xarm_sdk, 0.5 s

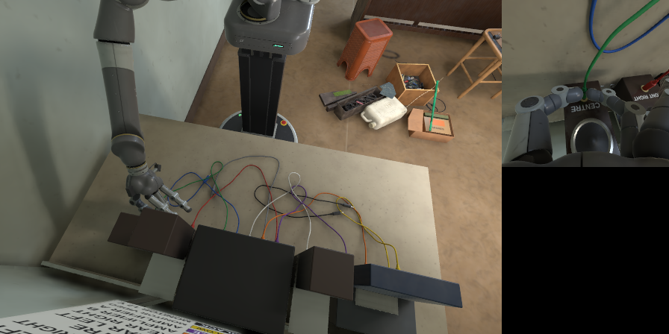R 747 -229 43, 54 19 -82, -3 98 21, 4, tips 0 -16 159, 30 125 156, 0 11 161, -30 126 156. Base. Camera 876 158 863, -42 -10 -90, -22 98 0
arm.set_servo_cartesian([746.7, -229.4, 42.7, 165.6, 32.3, 174.0])
arm.set_gripper_position(22)
arm.move_thumb(0.0, -16.2, 158.8)
arm.move_index(30.3, 125.0, 156.1)
arm.move_middle(0.0, 11.1, 160.9)
arm.move_ring(-30.3, 126.1, 155.7)
base.move(0.0, 0.0, 0.0)

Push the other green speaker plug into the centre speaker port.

arm.set_servo_cartesian([754.8, -229.3, 42.9, 166.0, 32.4, 175.7])
arm.set_gripper_position(0)
arm.move_thumb(0.0, -8.2, 153.8)
arm.move_middle(0.0, -0.9, 153.9)
arm.move_ring(-30.3, 126.0, 155.8)
